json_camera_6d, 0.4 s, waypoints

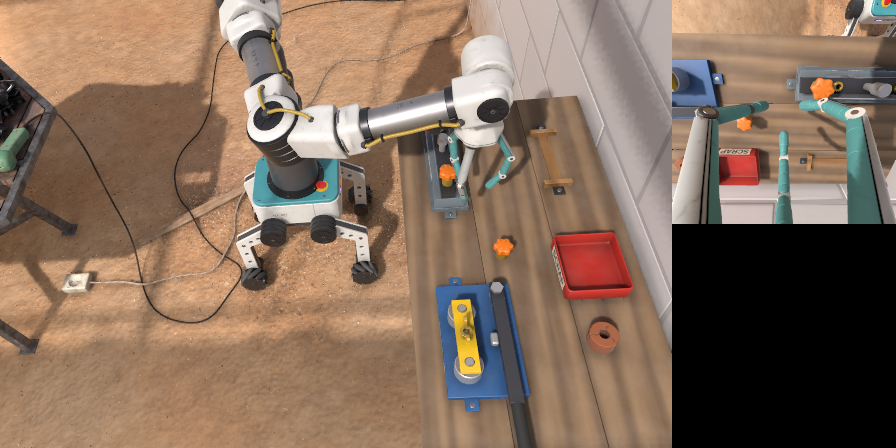R 269 -77 1146, 10 59 80, 49 -73 47, 54, tips 0 -33 200, 29 17 199, -29 17 200. Base. Camera 1865, -11 -59 -80
{"arm": {"position": [0.269, -0.077, 1.146], "rotation": [-0.867, -0.342, 0.363, 0.488, -0.732, 0.475], "gripper": 0.054, "thumb": [0.000, -0.033, 0.200], "index": [0.029, 0.017, 0.199], "middle": [-0.029, 0.017, 0.200]}, "base": [0.000, 0.000, 0.000]}

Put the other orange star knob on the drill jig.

{"arm": {"position": [0.302, -0.032, 1.111], "rotation": [-0.913, 0.374, -0.160, -0.393, -0.708, 0.587], "gripper": 0.054, "thumb": [0.000, -0.033, 0.200], "index": [0.029, 0.017, 0.199], "middle": [-0.029, 0.017, 0.200]}, "base": [0.000, 0.000, 0.000]}
